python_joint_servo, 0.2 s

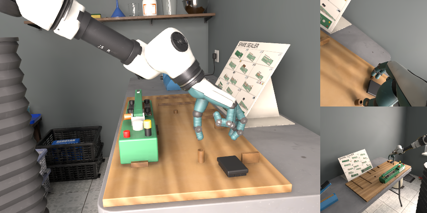R joints -24 67 70 43 -29 53, 292 -732 87, 0 0 -100, 66 -75 0, 60, tips 15 10 125, 24 85 125, 6 85 125, -10 40 66, -21 39 60. Torso joints 397. Base. Camera -217 -1003 315, 73 63 -27, 64 -77 -5
arm.servo_j([-0.420, 1.162, 1.218, 0.743, -0.506, 0.921])
arm.gripper.move(0.060)
arm.move_thumb(0.015, 0.010, 0.125)
arm.move_index(0.024, 0.085, 0.125)
arm.move_middle(0.006, 0.085, 0.125)
arm.move_ring(-0.010, 0.040, 0.066)
arm.move_little(-0.021, 0.039, 0.060)
torso.move(0.397)
base.move(0.000, 0.000, 0.000)

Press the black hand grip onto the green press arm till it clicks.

arm.servo_j([-0.416, 1.159, 1.210, 0.754, -0.503, 0.907])
arm.move_thumb(0.015, 0.009, 0.124)
arm.move_little(-0.021, 0.039, 0.059)
base.move(-0.015, -0.013, 0.016)
